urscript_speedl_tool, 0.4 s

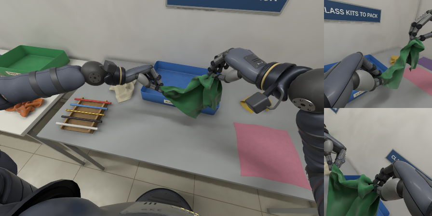R 160 255 326, -25 82 51, -37 -57 73, 0, tips 15 44 122, 22 57 125, 4 56 124, -13 53 121, -28 55 109. L -5 339 358, 71 67 -22, -53 29 -80, 0, tips 15 -41 125, 21 -51 126, 5 -48 125, -13 -47 122, -27 -49 110. Base. Head 10 52. Camera 642, 0 79 61, 100 0 0

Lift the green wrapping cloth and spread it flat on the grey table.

speedl(in_tool([-0.001, -0.007, -0.005, 0.00, 0.05, -0.08]), a=5) # right
rq_move(255) # right
set_thumb([0.000, 0.000, 0.000]) # right
set_index([0.000, 0.000, 0.000]) # right
set_middle([0.000, 0.000, 0.000]) # right
set_ring([0.000, 0.000, 0.000]) # right
set_little([0.000, 0.000, 0.000]) # right
speedl(in_tool([0.043, -0.016, -0.088, 0.16, -0.51, 0.29]), a=5) # left
rq_move(255) # left
set_thumb([0.000, 0.000, 0.000]) # left
set_index([0.000, 0.000, 0.000]) # left
set_middle([0.000, 0.000, 0.000]) # left
set_ring([0.000, 0.000, 0.000]) # left
set_little([0.000, 0.000, 0.000]) # left
set_base([0.000, 0.000, 0.000])
set_head([0.00, 0.00])
